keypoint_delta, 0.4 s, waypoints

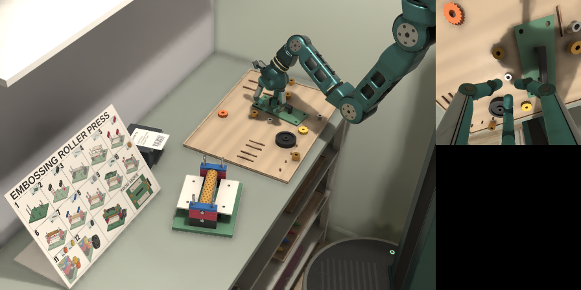R 191 1227 1638, 0 100 0, 99 0 13, 25, tips 0 -21 153, 18 11 152, -18 10 152. Base. Camera 1303, 1 65 76, 100 -1 0

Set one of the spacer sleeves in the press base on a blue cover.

R499550500496499499505499501t500500500i500500500m500501500 B500500500
